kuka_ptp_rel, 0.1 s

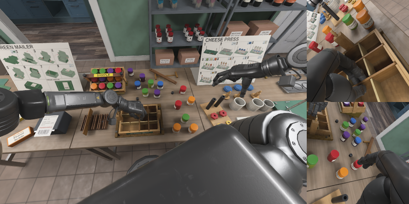R joints 104 131 -93 125 107 -70 -34, 198 -475 1072, 0 0 -100, 89 45 0, 96, tips 15 -12 123, 23 106 124, 6 106 125, -10 40 67, -21 39 60. L joints 87 7 -126 84 -36 26 104, 351 -96 863, -2 -8 -100, 35 93 -8, 2, tips 15 -38 125, 24 -55 126, 7 -56 125, -10 -43 56, -22 -42 51. Torso joints 378. Base. Head -27 56. Camera 54 -35 1458, 50 -25 -83, -45 -89 0

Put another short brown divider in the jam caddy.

L: GRIP(6.6)
L: SET_thumb({thumb_x -0.1, thumb_y 1.1, thumb_z 0.0})
L: SET_index({index_x 0.3, index_y -1.4, index_z 0.0})
L: SET_middle({middle_x -0.3, middle_y -1.5, middle_z 0.0})
